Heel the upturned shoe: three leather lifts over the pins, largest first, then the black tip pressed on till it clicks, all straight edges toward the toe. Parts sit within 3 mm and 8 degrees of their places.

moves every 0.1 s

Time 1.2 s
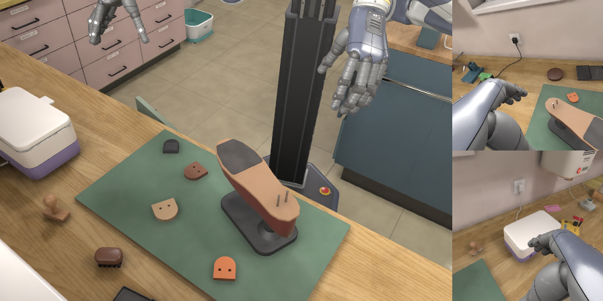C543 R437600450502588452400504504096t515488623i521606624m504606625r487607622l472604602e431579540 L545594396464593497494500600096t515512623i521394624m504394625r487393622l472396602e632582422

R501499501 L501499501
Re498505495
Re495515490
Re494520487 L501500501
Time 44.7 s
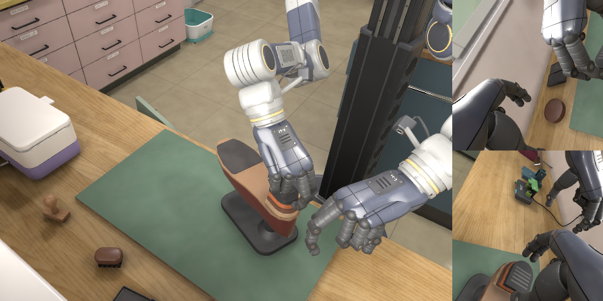C543 R527631367501600500554499416054t515512625i524581626m506581625r490542563l479539558e544613447 L542622331480594472596524511075t515498624i524409626m507409625r490460566l479461560e649584374

R496488504491492488500r500500502l500500502e493494499
R494489505489491485500
R495490505489491485500r500499501l500500501
R496492504491493489500r500499501
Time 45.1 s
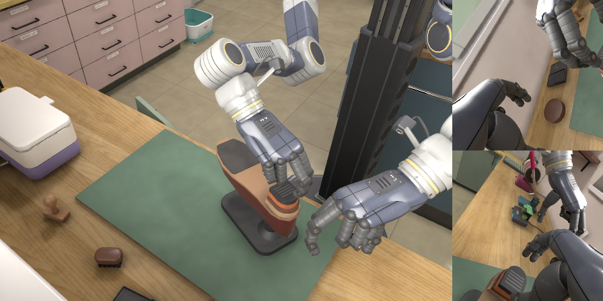C543 R525626368522597486562475425054t515512625i524581626m506581625r490541565l478539560e540612447 L541622331480594472596524511075t515498624i524409626m507409625r490460566l479461560e649585374

R497494503494496494500
R499496502r500499501
R500498502
R500499502500500500500r500500501
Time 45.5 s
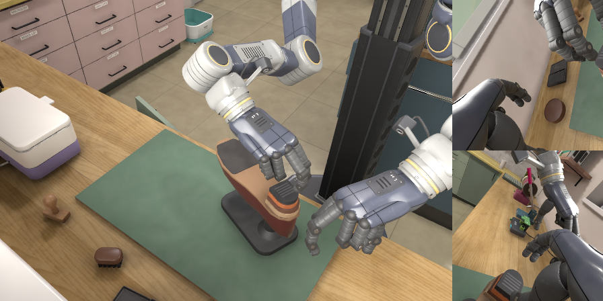C543 R525625368528594482563468429054t515512625i524581626m506581625r490540566l478539560e538611447 L542622331480594472596524511075t515498624i524409626m507409625r490460566l479461560e649585375

hold
hold
Rt516507501i501510499m500505501r500500501
Rt542530493i501529494m500520502r499500517l500499506
R501499502t553553477i502548484m499545496r496527548l497507530
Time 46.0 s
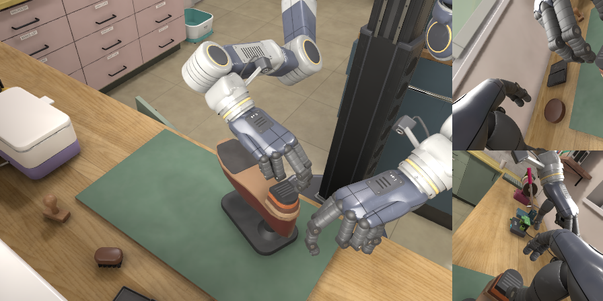C543 R525625368528594482563468429055t532519625i525592625m507587627r490539570l479539561e538611447 L541622331480594472596524511075t515498624i524409626m507409625r490460566l479461560e649585374

Rt538569460i502549475m498560481r493579546l487541544
Rt505566454i501529482m498550476r493598517l480574526
Rt486544468i500512489r496576488l483575497
Rt490517487i500505495m499506495l493541487
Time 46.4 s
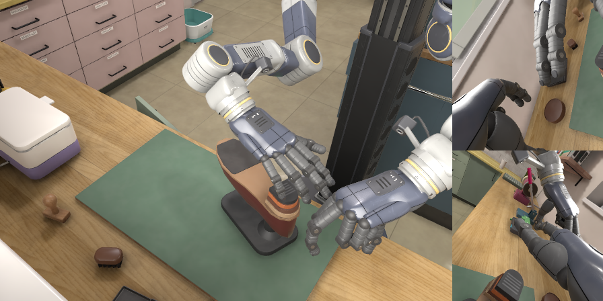C543 R525625368528594482563468429033t566596578i526638603m505650606r483632609l460605600e538611447 L542622331480594472596524511075t515498624i524409626m507409625r490460566l479461560e649585374

Rt496501501i497494506m499491507l499515489
Rt498486510i491464523m499452521r501481512l501497503
Rt487473513i491430527m500410502r503434515l506465514
Rt474461508i495420515m502410468r506406483l515429498
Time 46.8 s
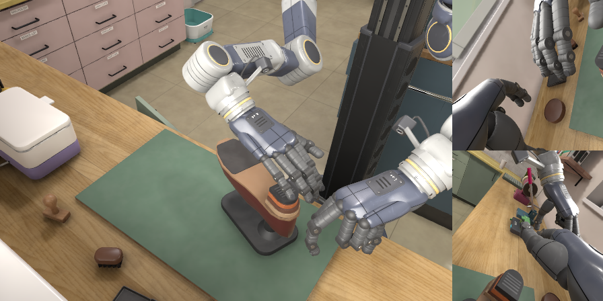C543 R525625368528594482563468429001t557589586i518607623m503602625r484616617l461609597e538611447 L542622331480594472596524511075t515498624i524409626m507409625r490460566l479461560e649585374

Rt467458496i500439501m503441453r506424450l517429469
Rt474469494i501470496l507456459
Rt485482494i500491498m501496488l504489471
Rm500499494l504499491
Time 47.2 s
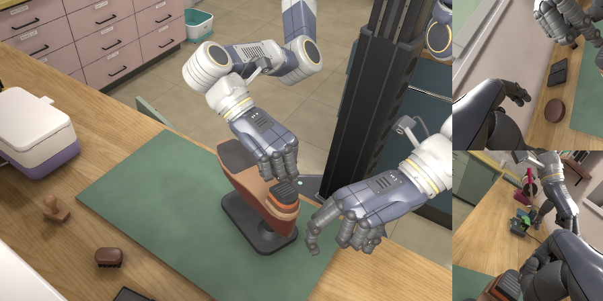C543 R525625368528594482563468429000t525546584i517550625m506544579r490540568l476538565e538611447 L541622331480594472596524511075t515498624i524409626m507409625r490460566l479461560e649585374

R500501502t497498498i500498499m500500496l501500495
R500507502t499499498l501500497
R500513502t499499499
R500514502t499500499i500499500
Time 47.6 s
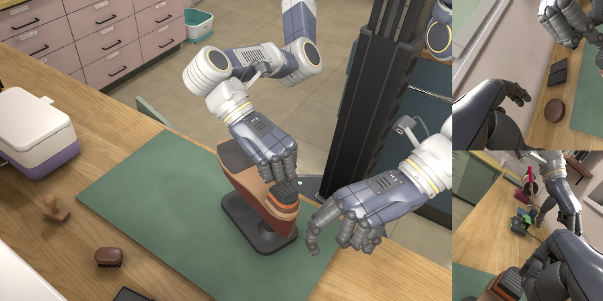C543 R525627368528594482563468429000t522544581i517548624m506544575r490540567l477538560e538613447 L542622331480594472596524511075t515498624i524409626m507409625r490460566l479461560e649585374

R500511502i500500501
R501508502
R501508502
R500508502
